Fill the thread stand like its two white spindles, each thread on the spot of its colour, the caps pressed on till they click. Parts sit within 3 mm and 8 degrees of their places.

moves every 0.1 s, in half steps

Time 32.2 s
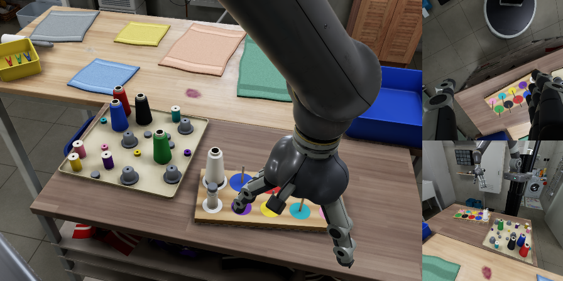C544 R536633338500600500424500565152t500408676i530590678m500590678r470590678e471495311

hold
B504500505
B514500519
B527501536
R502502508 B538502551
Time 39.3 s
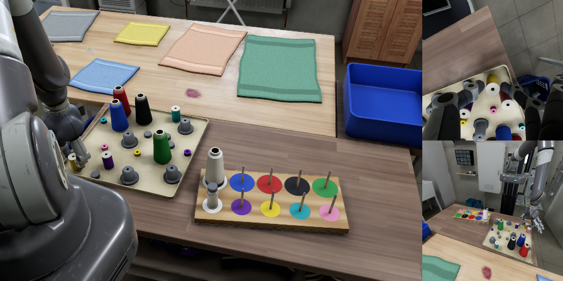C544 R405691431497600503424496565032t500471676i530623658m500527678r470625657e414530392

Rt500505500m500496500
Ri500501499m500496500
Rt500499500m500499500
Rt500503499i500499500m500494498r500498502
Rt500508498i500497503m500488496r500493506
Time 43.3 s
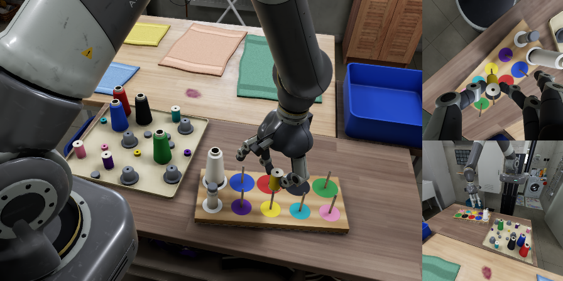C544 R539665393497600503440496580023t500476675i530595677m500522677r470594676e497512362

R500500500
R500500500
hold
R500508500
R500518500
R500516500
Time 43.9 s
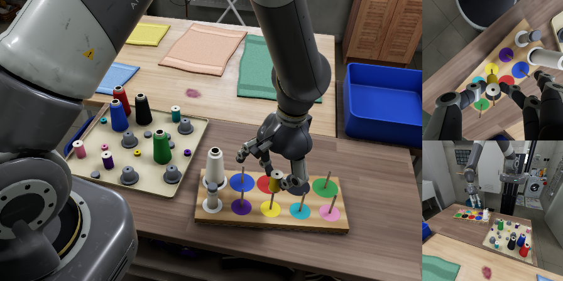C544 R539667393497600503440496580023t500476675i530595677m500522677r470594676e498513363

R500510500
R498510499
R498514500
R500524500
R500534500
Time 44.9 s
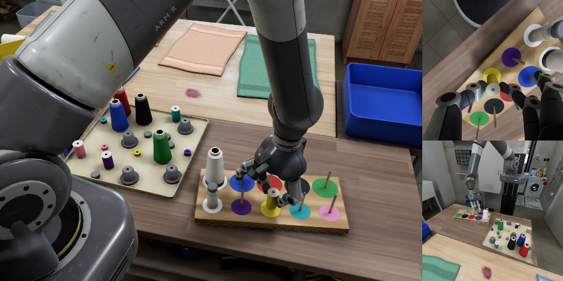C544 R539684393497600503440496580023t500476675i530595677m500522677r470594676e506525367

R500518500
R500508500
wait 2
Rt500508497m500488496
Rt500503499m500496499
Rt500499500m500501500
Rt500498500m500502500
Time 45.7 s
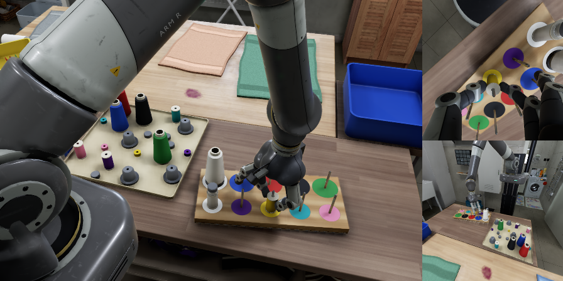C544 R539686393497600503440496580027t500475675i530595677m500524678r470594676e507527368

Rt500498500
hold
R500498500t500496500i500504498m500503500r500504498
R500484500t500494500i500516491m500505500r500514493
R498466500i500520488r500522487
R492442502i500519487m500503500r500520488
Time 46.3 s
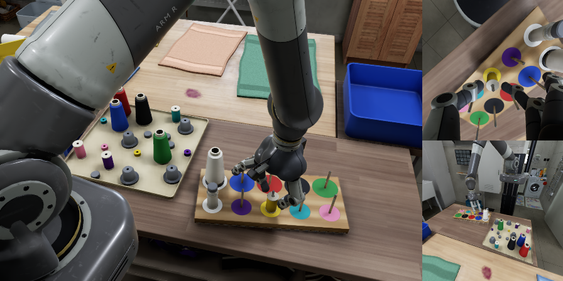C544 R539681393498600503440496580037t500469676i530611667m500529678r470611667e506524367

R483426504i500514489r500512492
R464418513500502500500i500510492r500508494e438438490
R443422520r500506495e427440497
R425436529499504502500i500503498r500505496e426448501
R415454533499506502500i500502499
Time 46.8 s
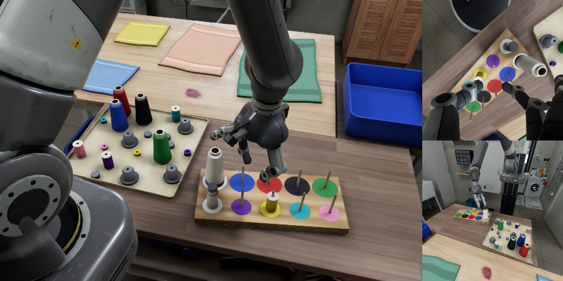C544 R525661398497600504442495581039t500468676i530624657m500530678r470624658e489508364

R410470534498506500500
R404480536500504500500
R401488534500504500500
R403496534500506500500
R402502536500506502500
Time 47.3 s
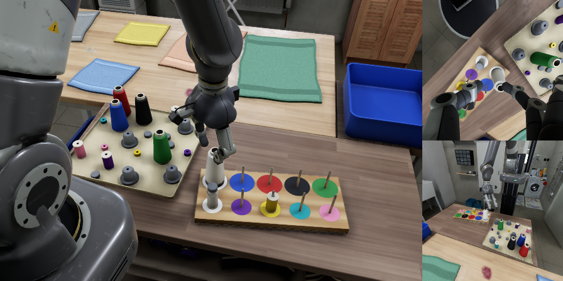C544 R498657407498600504446496584039t500468676i530625657m500530678r470624657e472502367

R402506538500504502500
R402512536500504500500
R401516534500504500500e437510530
R404518536500504502500
R404520536500506502500
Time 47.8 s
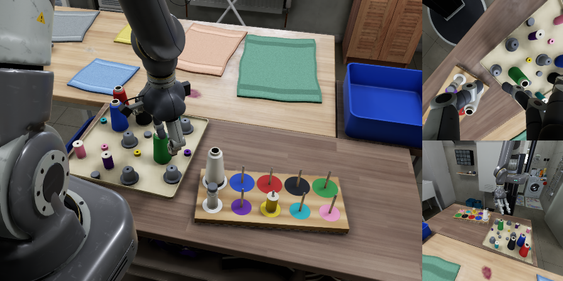C544 R471661418498600504450496587039t500468676i530625657m500530678r470624657e456503374

R406524535500506500500
R406526535500504500500
R406528535500504500500
R407532533500504502500
R409536532502504501500
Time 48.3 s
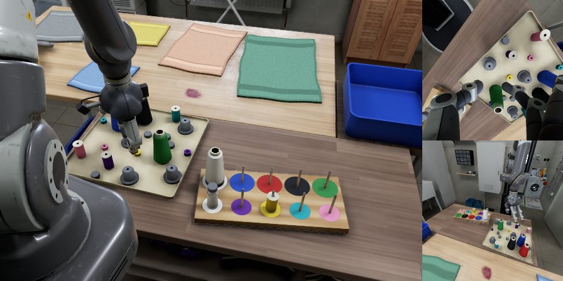C544 R446669427498600503455496589039t500468676i530625657m500530678r470624657e439510382

R411538532502504500500
R423540529500504500500
R436540524500504502500e452538524
R458534514e469530518
R479526507e489520513
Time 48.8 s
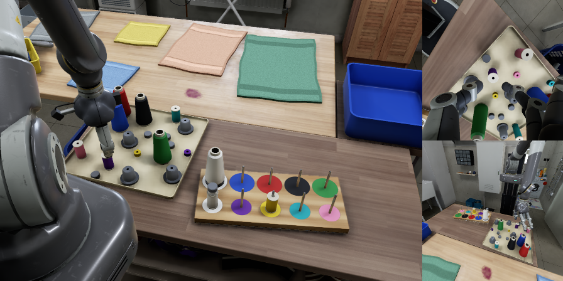C544 R428680433498600503457496590039t500468676i530625657m500530678r470624657e424520389

R492514502e500510508
Re502502501
hold
hold
hold
hold
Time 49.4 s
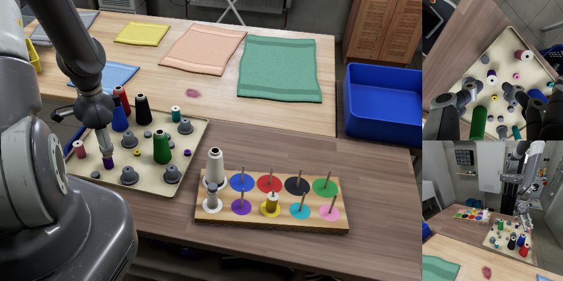C544 R428681433498600504457496590039t500468676i530625657m500530678r470624657e424522390

R500508500
R500518500
R500528502
R500534500
R500532500
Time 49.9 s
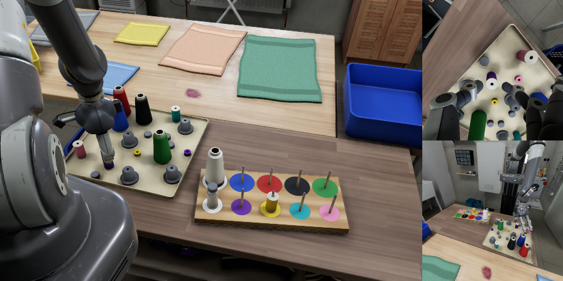C544 R428686433498600504457496590039t500468676i530625657m500530678r470624657e425526393

R500526500t500504500m500497500
R500516500m500496500
R500510500t500504500m500496500
Rt500504500m500496500
Rt500504500m500496500
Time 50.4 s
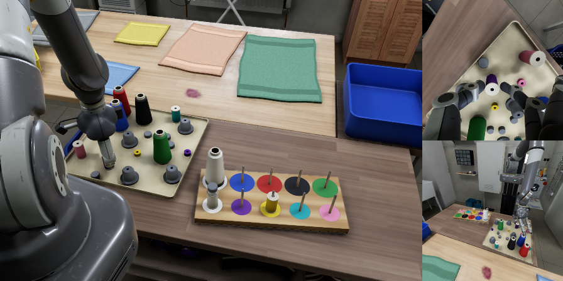C544 R428691434498600504457496590031t500472676i530625657m500526678r470624657e425530395

Rt500504500m500496500
Rt500504500m500496500
Rt500502500m500496499
Rt500506498i500497503m500490496r500495505
Rt500510496i500492506m500483494r500493506
Ri500491507m500484494r500493506
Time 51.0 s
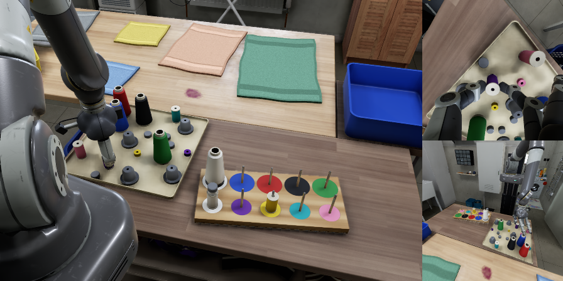C544 R428691434498600504457496590024t500475676i530621660m500522677r470620661e425530395

R501498498t500511496i500492506m500483494r500492506
R503486497i500492506r500492506
R507470496500502500500i500492505r500492506
R522454490500504500500i500492505r500492505
R539442484500508500500i500492505
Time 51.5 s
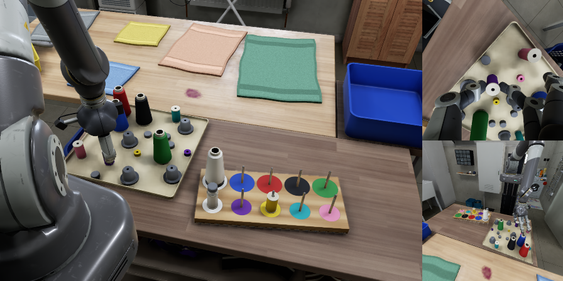C544 R430685432498600504459495591024t500476675i530608669m500522677r470609670e427524392

R560438475500512500500i500492505
R574442468500512500500i500492505r500495503
R584450463500514500500i500494503r500494503
R588456464498516500500
R590460464498516499500
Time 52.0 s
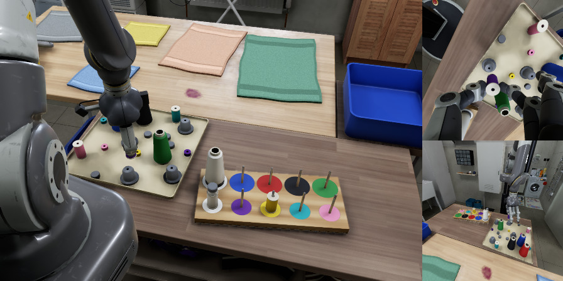C544 R450670424498600505470495595024t500476675i530597676m500522677r470600674e440510382

R590464462500514498500i500498500r500496502
R589470460500514500500
R593474461498516500500
R595476460498516500500
R593480461498516499500e538486478
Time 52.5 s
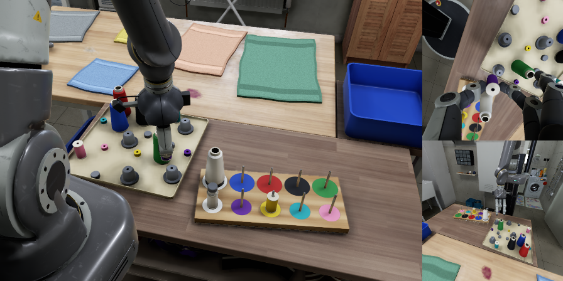C544 R476661413499600505484495599024t500476675i530595676m500522677r470596676e454503374

R593482461500518498500e537490483
R593484461500518500500e541492482
R595490460500516500500
R595494460500516498500
R593500461498516499500
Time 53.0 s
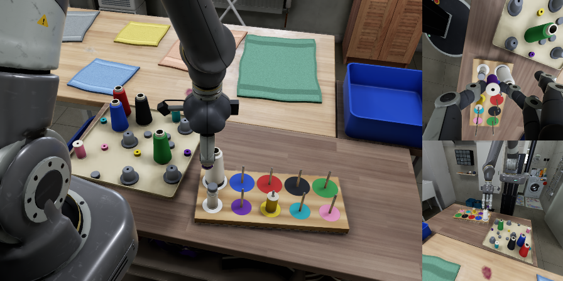C544 R502658403500600505500495600024t500476675i530595676m500522677r470596676e467501369

R590508462498516500500
R578518467500514500500
R561524473500510498500
R536526485500506498500
R513524495
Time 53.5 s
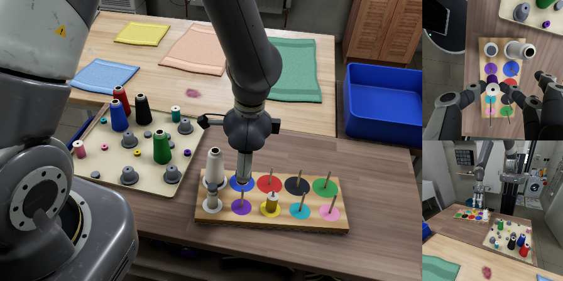C544 R520663395500600504512496599024t500476675i530595676m500522677r470596676e480506369

R504514499
hold
hold
hold
R500508498
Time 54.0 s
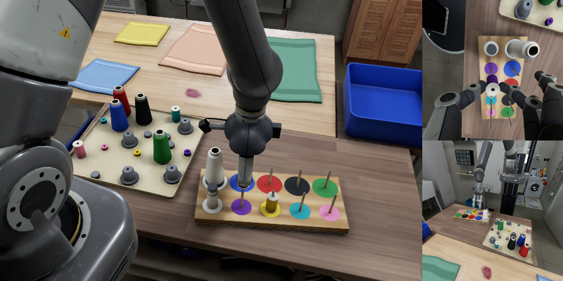C544 R521665394501600504512496599024t500476675i530595676m500522677r470596676e481508369

R500518498
R500516498
R500510500
R498510500
R500514500
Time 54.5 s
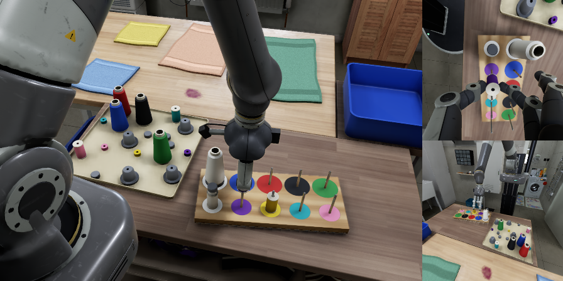C544 R521668394501600504512496599024t500476675i530595676m500522677r470596676e484510371

R500524500
R500534500
R500544500
R500552500
R500550500
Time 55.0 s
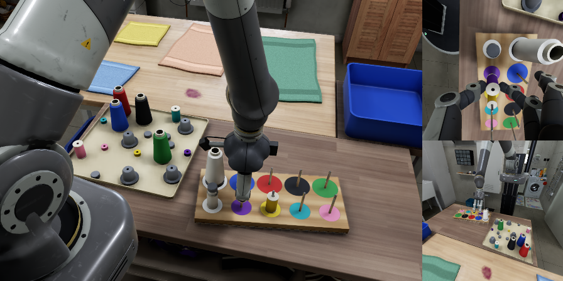C544 R521679394501600504512496599024t500476675i530595676m500522677r470596676e490517374

R500540500502500500500
R498528500
R500518498
R500508500
R500502500
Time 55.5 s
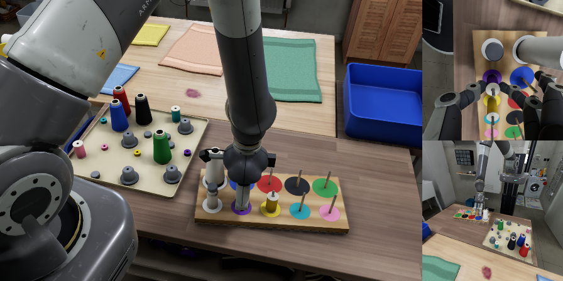C544 R521686394501600504512495599024t500476675i530595676m500522677r470596676e496523375

hold
hold
Rt500505499m500492498
Rt500501500m500499500
Rt500498500m500501500
Rm500501500
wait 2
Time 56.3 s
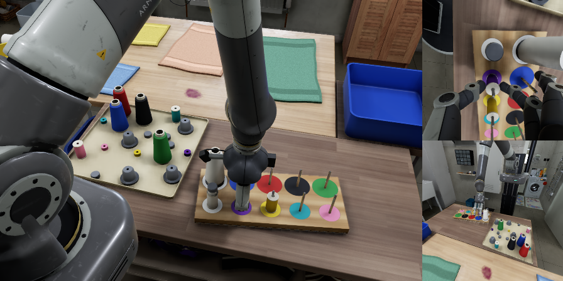C544 R521686394501600505512495599028t500473676i530595676m500524678r470596676e496523375

R500490500t500495500i500508496m500505500r500508496
R498476500t500494500i500516492m500506500r500517490
R493454504500502500500i500517490r500516490e458466498
R484432510500504500500i500516489r500515489
R470420520500508500500t500496500i500514490m500503500r500513490
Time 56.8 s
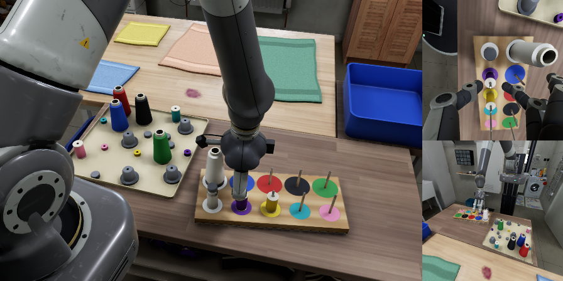C544 R518674396501600505514495599040t500467676i530616664m500530678r470616664e488515373

R453420528498512500500m500503500r500510492
R438430540498516500500i500506495r500506495
R423446549498520500500
R416466553498522500500r500502499
R412484554500522500500i500503497
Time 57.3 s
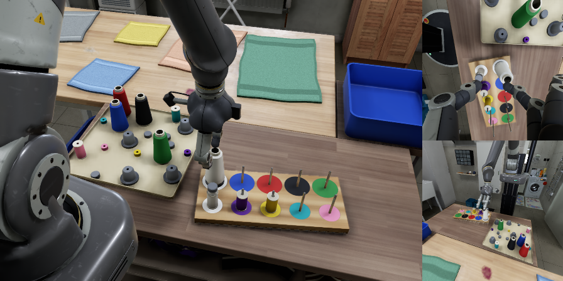C544 R499659408502600504531495595045t500465676i530622660m500533678r470625657e462504374

R413504556500522500500i500504496
R415524556500522500500
R422546550500520500500
R432566543500518502500e462550555
R448576531500514502500
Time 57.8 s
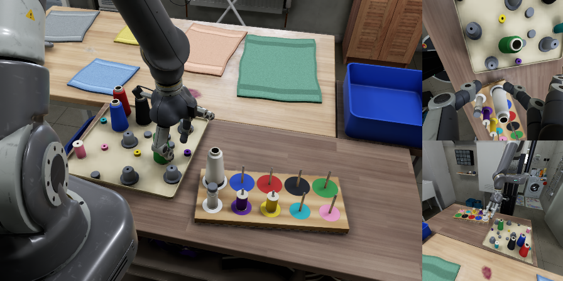C544 R478670421502600503549496587045t500465676i530622660m500533678r470625657e445512384

R468576520
R484564512502504500500
R495548503
R498528500
hold
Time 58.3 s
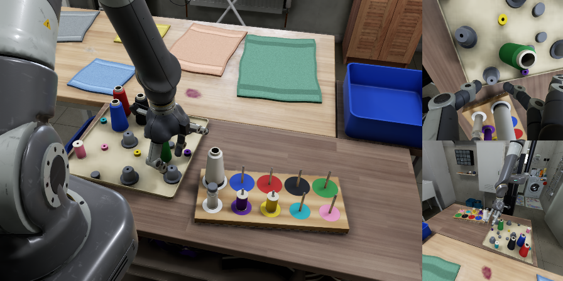C544 R474684423503600504552495586045t500465676i530622660m500533678r470625657e447523393

hold
hold
hold
R502508500
R500520500
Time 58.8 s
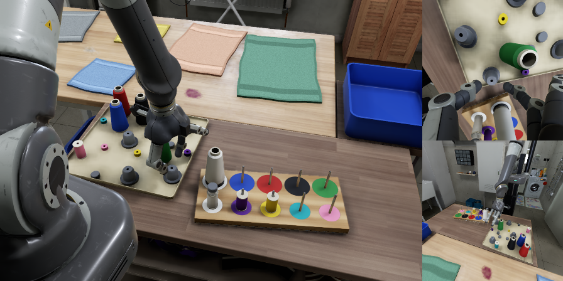C544 R474685423503600504552495586045t500465676i530622660m500533678r470625657e448523394

R500530500
R500534502
R500532500
R500528500t500504500i500503497m500496500
R502518500m500495500
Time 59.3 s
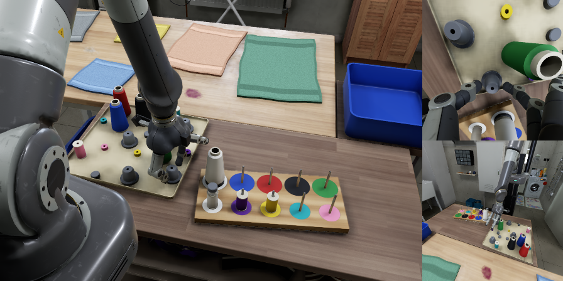C544 R474693423503600504552496586042t500466676i530621660m500531678r470625657e452530398

R500510500t500505500m500495500
R500504500t500504500m500495500
Rt500504500m500495500
Rt500504500m500495500
Rt500504500m500495500
Rt500502500i500503497m500496499
Rt500506498i500500499m500489496r500497503
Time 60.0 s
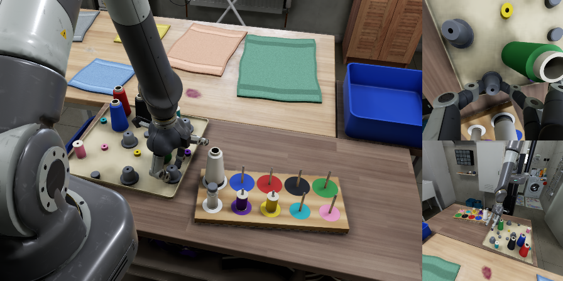C544 R474694423503600504551495586030t500471676i530621661m500525679r470625657e453531398

Rt500510496i500497503m500483493r500492506
Rt500511496i500494504r500492507
R500498500t500512496i500494504m500483494r500492506
R500484500i500493505r500492506
R500466500i500492505r500492506
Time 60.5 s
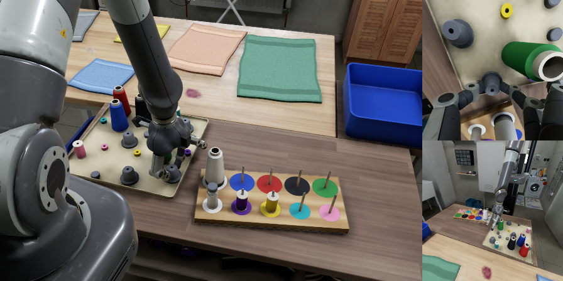C544 R474693423502600504551495586027t500472675i530612667m500523677r470613666e453530398

R502440500i500492505r500492505
R507420496i500493504r500494504
R517406496500502500500i500494503
R528402495498504500500i500495503r500496502
R546404493498506500500i500495502r500497501
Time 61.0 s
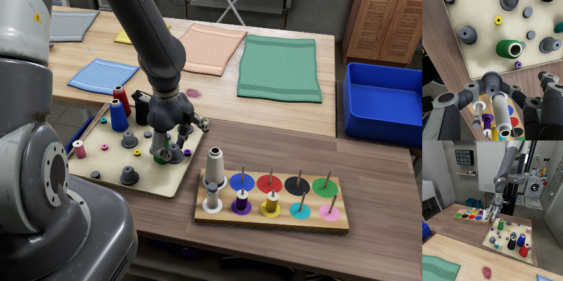C544 R478671423502600505553495585027t500472675i530601674m500523677r470605672e445514387

R561414489498508500500e494456458
R579432485498510500500i500497501r500496502e511472471
R591450484500510500500i500497501r500494503e529484483
R601474484500512500500
R607494482498514500500
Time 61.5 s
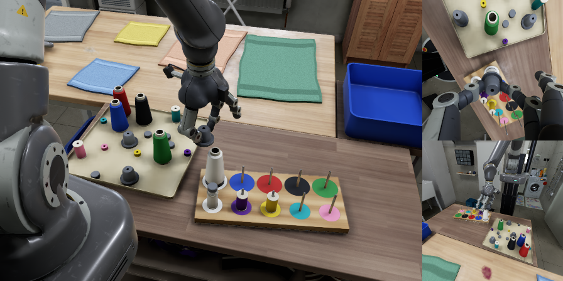C544 R500655419502600504561495579027t500472675i530595676m500523677r470598675e451507379

R603520481498512499500r500497501
R593540484500512498500
R569552489502508500500
R548556493502506500500
R521548495
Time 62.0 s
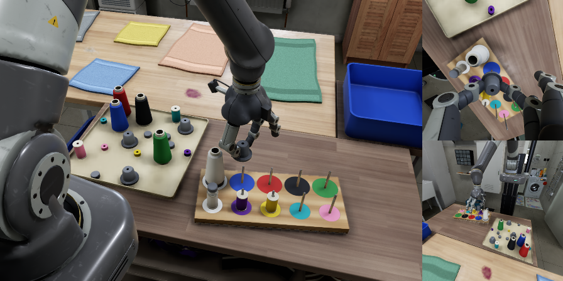C544 R522665415502600503568496573027t500472675i530595676m500523677r470595676e467517386

R506534499
R498516500
hold
hold
R500508500
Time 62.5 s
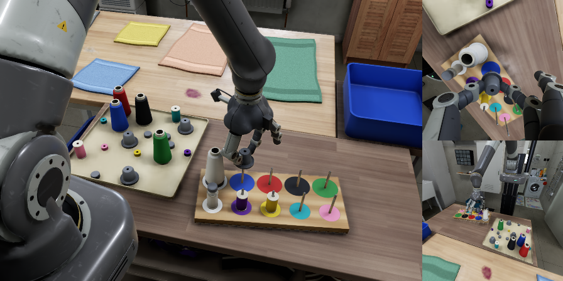C544 R522670415503600504568495573027t500472675i530595676m500523677r470595676e470520387

R500518500
R500518500
R498510500
R500508500
R500512500
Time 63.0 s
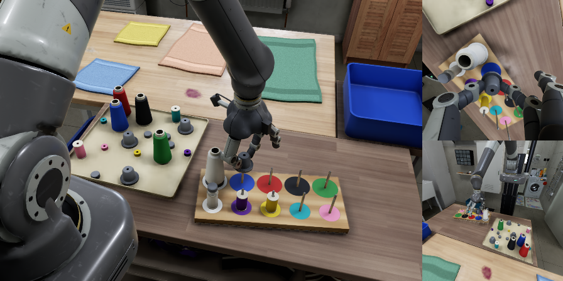C544 R522674415503600504568495573027t500472675i530595676m500523677r470595676e471522389

R500522500
R500532500
R500540500
R500544500e511534518
R500544500e510534516
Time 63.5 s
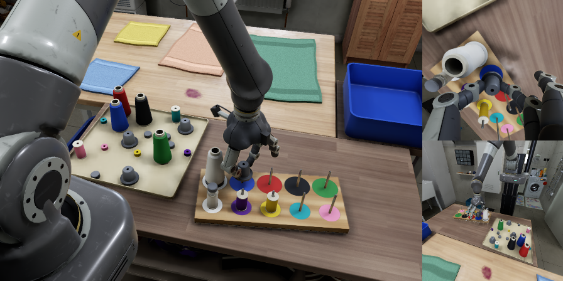C544 R522683415503600503568496573027t500472675i530595676m500523677r470595676e475529392

R500538500e515528511
R500526498e514518505
R500516498e509510502
R500508500e504506501
Re502502501
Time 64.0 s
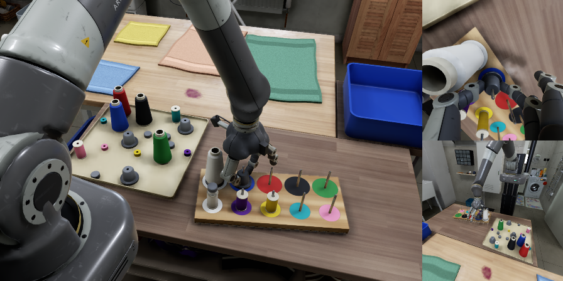C544 R522690415503600504568495573027t500472675i530595676m500523677r470595676e477534394

hold
hold
Rt500509497m500488496
Rt500503499m500496499
Rt500499500m500501500
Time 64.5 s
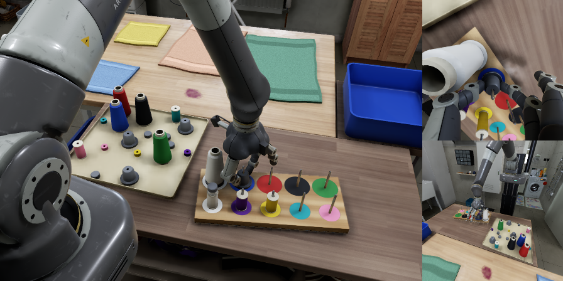C544 R522690415503600504568495573029t500472675i530595676m500524678r470595676e477534394

Rt500498500m500502500
Rt500497500m500502500
hold
R500498500t500496500m500503500
R500484500t500496500i500514493m500506500r500514492
R498468500i500517491m500506500r500517491
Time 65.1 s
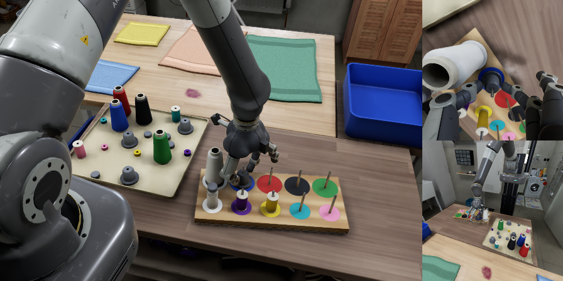C544 R523687415503600504568495573040t500467675i530602673m500530678r470602672e477533393

R498444500498500500500i500516490r500517490
R496424501i500516489r500514490
R487412505500502500500t500499500i500513490r500513490
R474410512500504500500i500509493
R456418523498506500500i500503497r500506496
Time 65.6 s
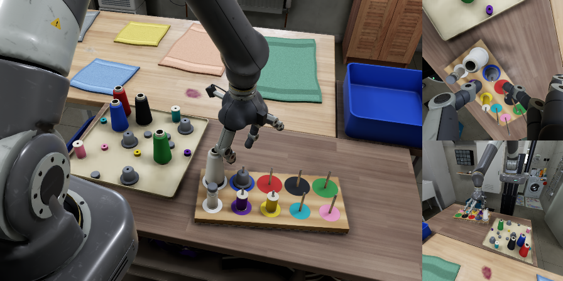C544 R518665417503600504569495572044t500465676i530621660m500533678r470623658e466519388

R438434533498508500500i500504496
R422454542498508500500
R414472543498510500500i500504496
R412488546500510500500i500503497r500502498
R411500548500510500500
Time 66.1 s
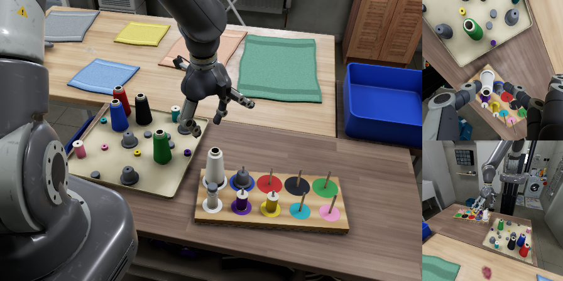C544 R496656429503600503576495565044t500465676i530621661m500533678r470623659e445512385

R411510548500510500500
R408516547500510500500i500503497
R410522546500510500500e433528514
R412526546500510500500i500503497e436534515
R414530545500510502500i500503497e442536514
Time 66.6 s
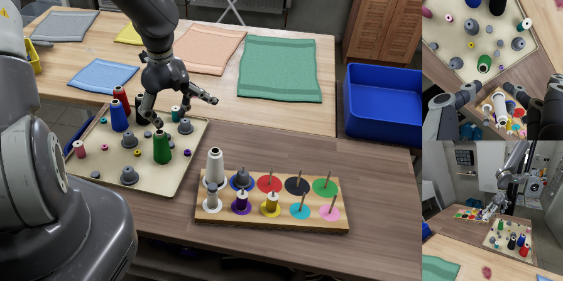C544 R471662441504600502582495557044t500465676i530619662m500533678r470623659e427519388

R416534545500510502500i500503497e446538513
R418538544502510500500i500506494
R418540543502510500500
R419544540500510502500
R425548539500508502500
